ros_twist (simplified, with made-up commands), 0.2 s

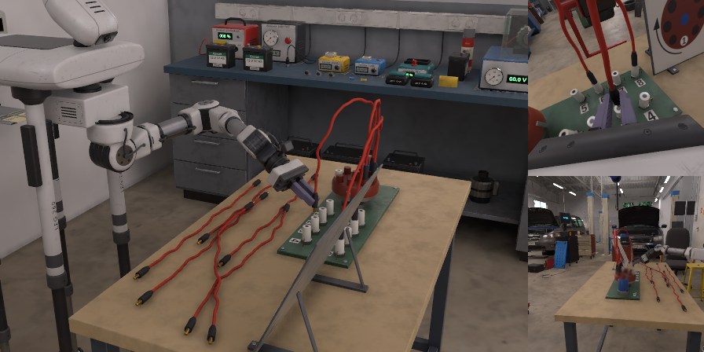R 836 55 931, 83 -23 -51, -27 -96 0, 14. Base. Camera 1331 -1377 1566, -38 86 -35, 91 41 0

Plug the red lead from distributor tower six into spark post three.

twist: {linear: {x: 0.003, y: 0.001, z: -0.015}, angular: {x: 0.00, y: 0.00, z: 0.00}}
gripper: {position: 0.000}
cmd_vel: {linear: {x: 0.000, y: 0.000}, angular: {z: 0.00}}
